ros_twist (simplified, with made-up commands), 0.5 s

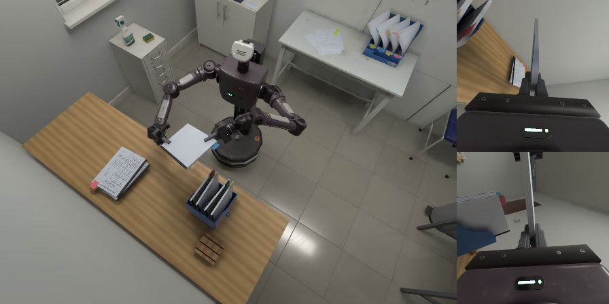R 687 -149 1099, 24 85 47, -7 -47 88, 9. L 625 64 1208, 76 -59 -25, -7 -47 88, 9. Base. Camera 1116 398 2256, -41 -18 -89, -46 89 3

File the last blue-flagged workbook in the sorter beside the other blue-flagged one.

right_twist: {linear: {x: 0.000, y: -0.001, z: -0.001}, angular: {x: 0.00, y: 0.01, z: 0.01}}
right_gripper: {position: 0.050}
left_twist: {linear: {x: 0.000, y: 0.000, z: 0.000}, angular: {x: 0.00, y: 0.00, z: 0.00}}
left_gripper: {position: 0.000}
cmd_vel: {linear: {x: 0.000, y: 0.000}, angular: {z: 0.000}}
